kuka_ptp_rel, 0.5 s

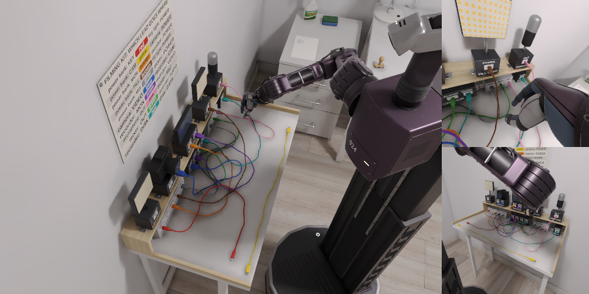R joints -54 42 34 123 19 -69 110, 232 -483 959, 36 10 -93, -6 -99 -13, 9, tips 12 24 104, 13 55 105, 6 37 61, -8 34 55, -19 33 48. Torso joints 824. Base. Camera 689 445 2048, -23 -58 -78, -93 37 0

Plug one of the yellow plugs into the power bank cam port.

PTP_REL {A1 4.36, A2 6.84, A3 -14.57, A4 4.54, A5 -4.28, A6 -0.80, A7 -6.07}
SET_little({little_x 0.9, little_y -0.1, little_z 1.3})
